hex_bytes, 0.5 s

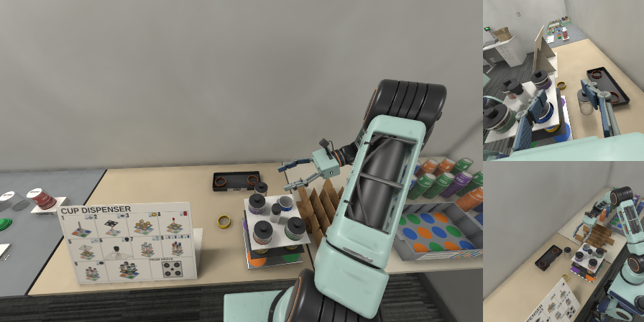R 168 535 468, -90 43 -7, -8 0 100, 82. Base. Camera 774, 0 69 72, 100 0 0

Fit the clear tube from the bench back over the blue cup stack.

5FBAB5B198E180379E686800800800
